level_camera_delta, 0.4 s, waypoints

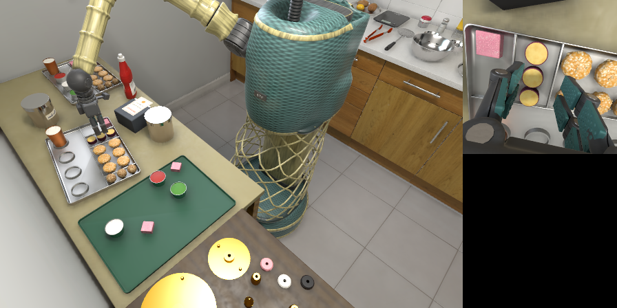R -553 855 917, 0 100 1, 48 1 -88, 54. Base. Camera 938, 2 74 67, 100 -2 0

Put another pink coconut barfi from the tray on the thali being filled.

R544500409499512499500 B500500500
